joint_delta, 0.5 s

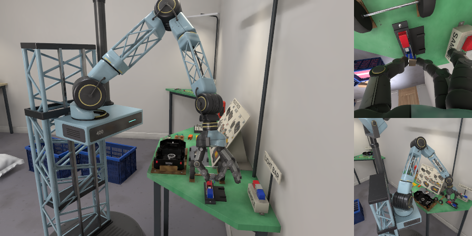R joints -54 43 -47 124 44 20 -34, 627 78 80, 22 -23 -95, 96 22 17, 14, tips 0 -22 175, 30 94 176, 0 15 178, -30 94 177. Torso joints 491. Camera 914 -709 545, -48 83 -28, 86 50 2

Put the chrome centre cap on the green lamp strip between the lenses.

R534497537491456519393486t500517494i500501500m500473487r500499500
